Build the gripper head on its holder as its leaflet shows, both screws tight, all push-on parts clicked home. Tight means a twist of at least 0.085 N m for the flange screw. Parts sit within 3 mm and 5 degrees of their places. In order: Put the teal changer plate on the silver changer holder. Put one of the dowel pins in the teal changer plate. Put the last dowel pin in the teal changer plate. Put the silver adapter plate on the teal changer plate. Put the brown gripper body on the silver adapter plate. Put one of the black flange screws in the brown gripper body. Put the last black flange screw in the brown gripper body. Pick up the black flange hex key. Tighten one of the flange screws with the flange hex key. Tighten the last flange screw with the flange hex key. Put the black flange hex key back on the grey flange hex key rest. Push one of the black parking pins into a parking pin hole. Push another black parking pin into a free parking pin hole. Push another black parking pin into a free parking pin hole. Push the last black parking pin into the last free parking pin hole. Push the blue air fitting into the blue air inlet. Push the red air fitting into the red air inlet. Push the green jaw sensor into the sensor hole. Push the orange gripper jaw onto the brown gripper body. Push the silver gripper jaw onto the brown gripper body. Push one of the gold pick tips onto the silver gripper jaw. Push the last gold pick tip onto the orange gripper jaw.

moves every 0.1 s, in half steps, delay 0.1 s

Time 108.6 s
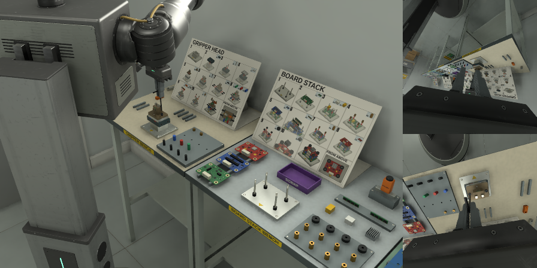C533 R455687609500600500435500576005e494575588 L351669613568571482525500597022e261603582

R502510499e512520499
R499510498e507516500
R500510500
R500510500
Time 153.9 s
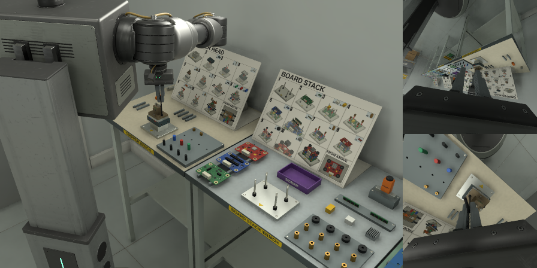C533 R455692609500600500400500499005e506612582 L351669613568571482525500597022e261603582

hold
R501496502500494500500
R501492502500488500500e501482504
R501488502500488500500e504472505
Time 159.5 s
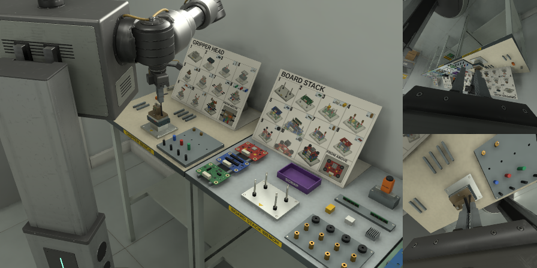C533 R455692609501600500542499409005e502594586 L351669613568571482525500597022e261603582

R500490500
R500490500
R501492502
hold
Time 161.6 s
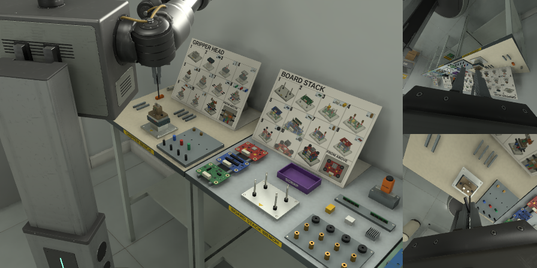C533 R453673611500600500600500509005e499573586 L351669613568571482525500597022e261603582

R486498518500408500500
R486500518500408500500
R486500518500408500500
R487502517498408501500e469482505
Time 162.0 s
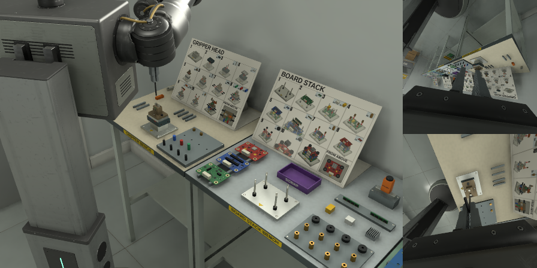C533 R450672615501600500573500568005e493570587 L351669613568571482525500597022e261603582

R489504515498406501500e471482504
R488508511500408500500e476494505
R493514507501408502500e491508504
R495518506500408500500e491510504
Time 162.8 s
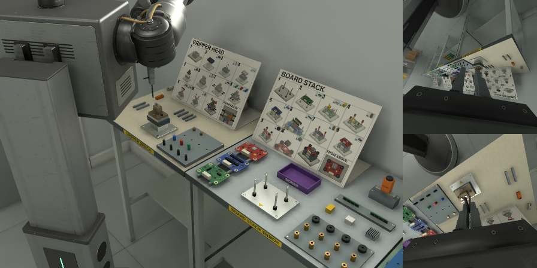C533 R446677619500600500460500591005e486571589 L351669613568571482525500597022e261603582

R498538501500482500500e492522506
R500532500
R503520500
R502510499
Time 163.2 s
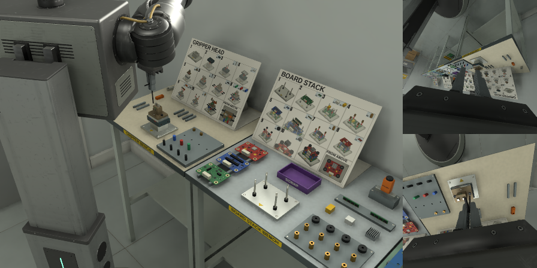C533 R446685620500600500434501575005e483575590 L351669613568571482525501597022e261603582

R500504500
hold
R499500498
hold
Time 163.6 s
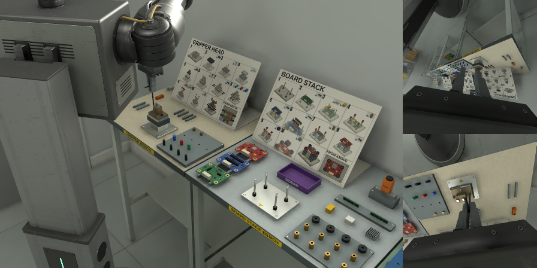C533 R446686620500600500434500576005e483576591 L351669613568571482525500597022e261603582

hold
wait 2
R500502500
R500506500
R500510500
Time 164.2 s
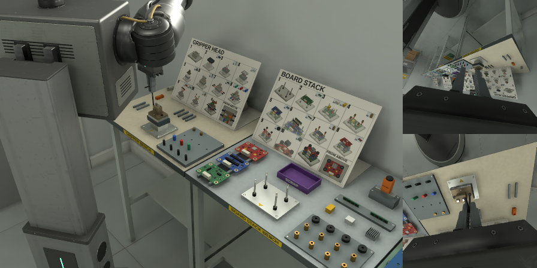C533 R446686620500600500435500576005e483576591 L351669613568571482525500597022e261603582

R502510499501498502500
R503510498
R503510498
R502510499
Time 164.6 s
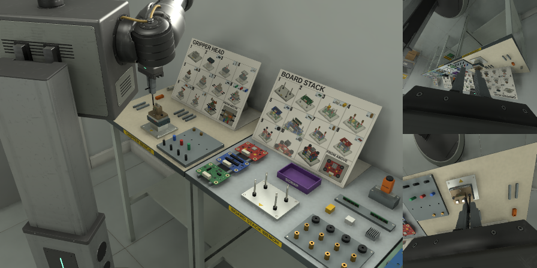C533 R446688620500600500434500575005e483578591 L351669613568571482525500597022e261603582

R500510500
R500510500
R500510500
R500510500
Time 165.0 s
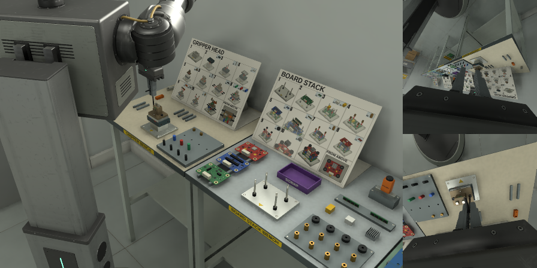C533 R446690619500600500434500575005e483579591 L351669613568571482525500597022e261603582

R500508500
R502500499
hold
hold
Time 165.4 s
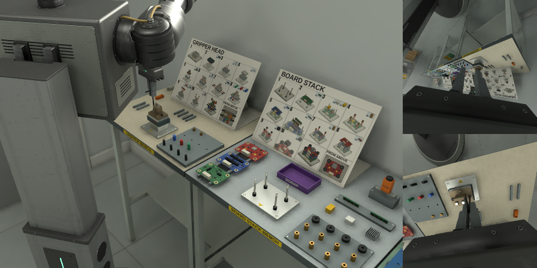C533 R446691620500600500434500575005e483580591 L351669613568571482525500597022e261603582

R500500500
hold
hold
R500502500500520500500
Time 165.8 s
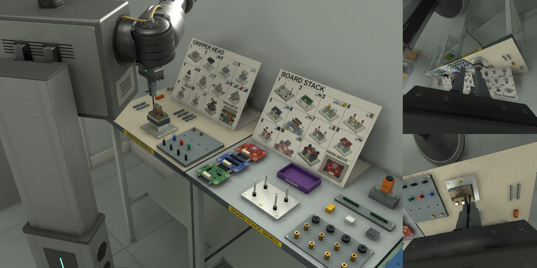C533 R446691620500600500434500575005e483580591 L351669613568571482525500597022e261603582

R500504500500558500500
R500506500500590500500
R500506500500604500500
R500506500500604500500
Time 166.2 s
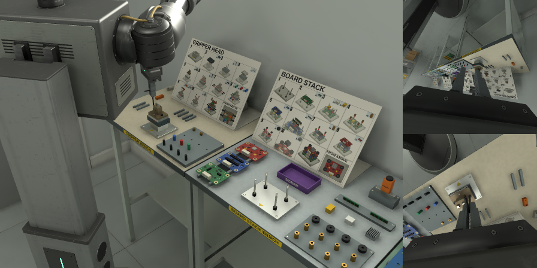C533 R446691620500600500464500593005e485583591 L351669613568571482525500597022e261603582

R502506499501604502500
R502506499501604502500
R502506499500604503500
R500506500498604501500
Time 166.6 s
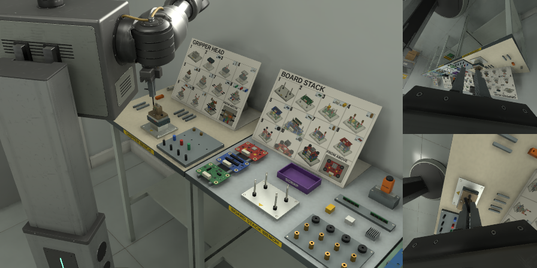C533 R446691619500600501537499593005e489588590 L351669613568571482525500597022e261603582

R499506498500604500500
R502506499500606500500
R502506499498604501500
R502506499498604501500
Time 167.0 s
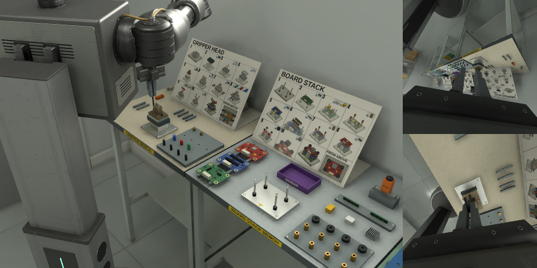C533 R446691619501600501590499544005e491594590 L351669613568571482525500597022e261603582

R502506499500604500500
R502506499500606500500
R499506498500604500500
R502506499498606501500
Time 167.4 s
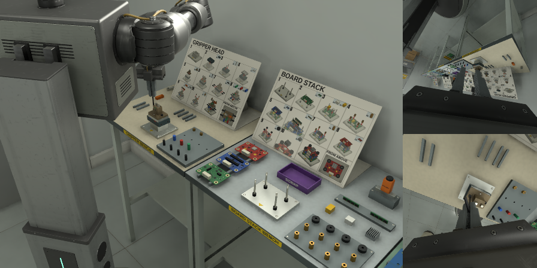C533 R446691619500600500596500471005e492600589 L351669613568571482525500597022e261603582

R500506500498606501500
R500506500498606501500
R499506498500604500500
R499506498500604500500
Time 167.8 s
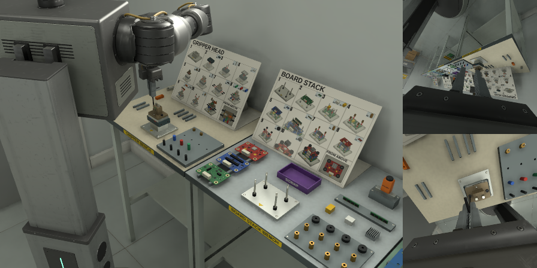C533 R446691620501600500551500414005e493605588 L351669613568571482525500597022e261603582

R500506500498604501500
R502506499500604503500
R502508499500604503500
R500506500498604501500
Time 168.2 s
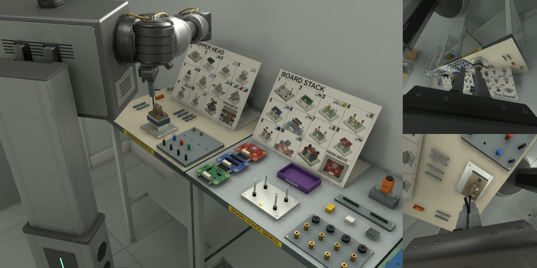C533 R446691620500600500479500402005e493610587 L351669613568571482525500597022e261603582

R500506500498604501500
R499506498500606500500
R499506498500606500500
R500508500498606501500
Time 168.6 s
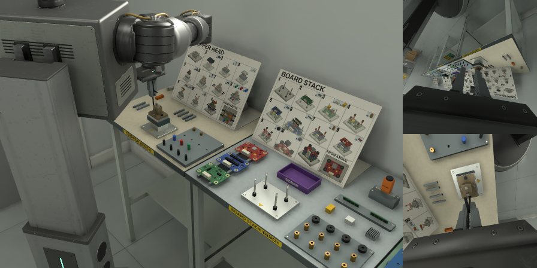C533 R446691620500600500419500442005e493611587 L351669613568571482525500597022e261603582

R502508499500598503500
R499508498500564500500
hold
hold
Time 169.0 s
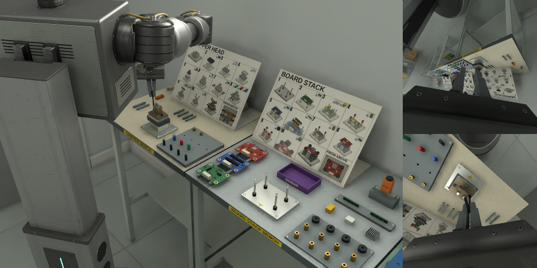C533 R446691620500600500400500502005e493611587 L351669613568571482525500597022e261603582

hold
R500500500500494500500
R502498499500490503500
R502494499500488503500e507482503
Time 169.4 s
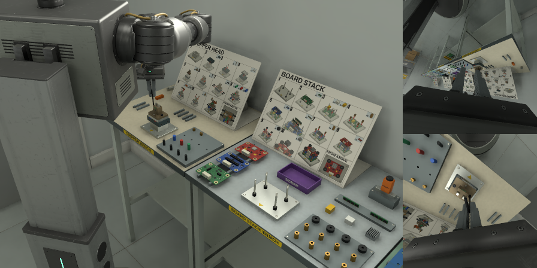C533 R446691620501600500400501503005e493611587 L351669613568571482525500597022e261603582

R500490500498486501500
R500490500500476500500e499460508
R499494498500462500500e497448510
R500496500500432500500e493448510
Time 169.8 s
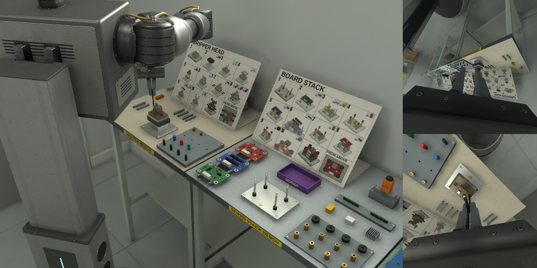C533 R446690620500600500400500490005e494606588 L351669613568571482525500597022e261604582

R502498499500404500500
R502500499500390500500
R502500499500386500500e490472507
R502500499500384500500
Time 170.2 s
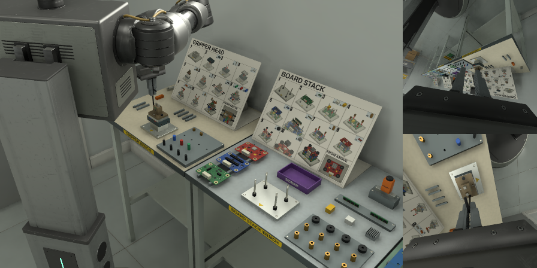C533 R446690620500600500424500435005e493598589 L351669613568571482525501597022e261604582

R500498500500386500500
R498498501500386500500
R500500500500384500500e486470505
R500500500500384500500
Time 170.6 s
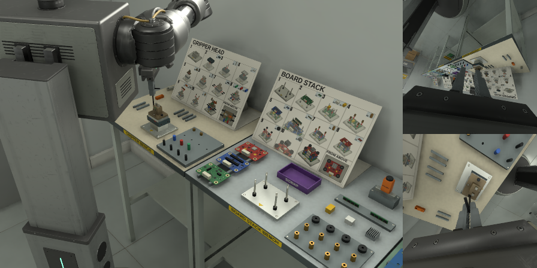C533 R446690619500600499496499400005e491592590 L351669613568571482525500597022e260604582

R502500499500384500500
R500500497500384500500
R502498499501386502500e484468502
R502500499501386502500
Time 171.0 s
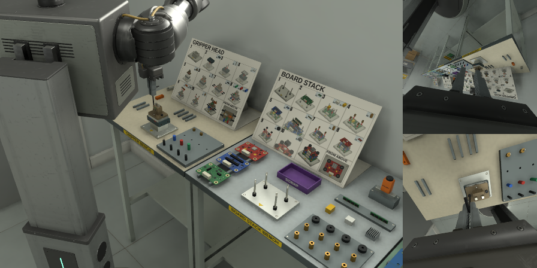C533 R446690619500600499571499430005e488586591 L351669613568571482525501597022e261603582

R500498500500386500500
R500498500500384500500e493486500
R500500500500384500500e500500500
R500500500500384500500e504498499
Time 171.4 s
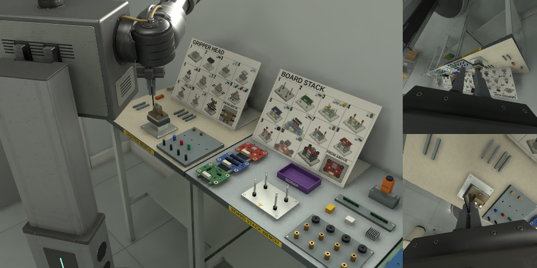C533 R446690619500600500600500504005e485581591 L351669613568571482525500597022e261604582

R501500502500386500500e500498500
R500500500500388500500e504500499
R500500500500386500500e504502499
R500498500500386500500e504500499
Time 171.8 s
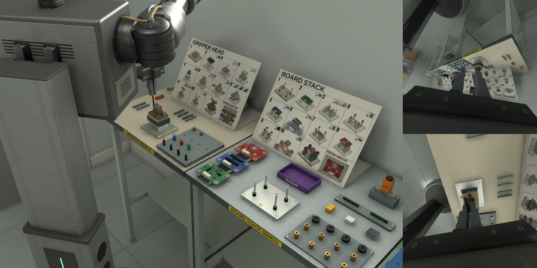C533 R446690620500600500565500576005e485581591 L351669613568571482525501597022e261604582

R502500499500384500500e504502499
R502500499500386500500e500500500
R502500499500390500500e500500500
R500498500500416500500
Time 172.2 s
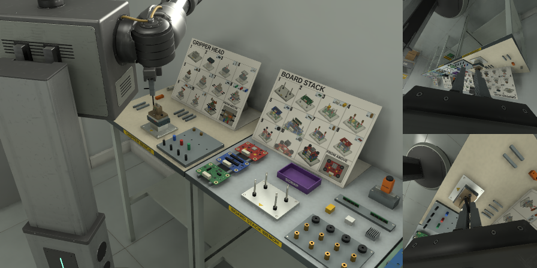C533 R446690619500600500488500599005e485582591 L351669613568571482525500597022e261603582

R500500500500448500500
R500500500500474500500
R500500500500488500500
hold
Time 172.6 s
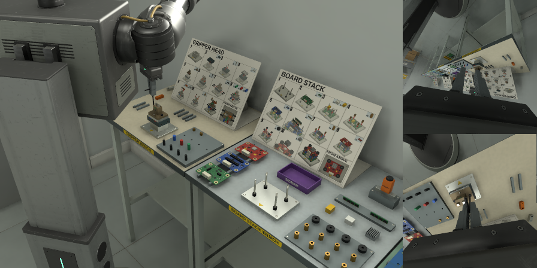C533 R446690619500600500447500585005e485580591 L351669613568571482525500597022e261603582

hold
hold
hold
R500504500
R500506500
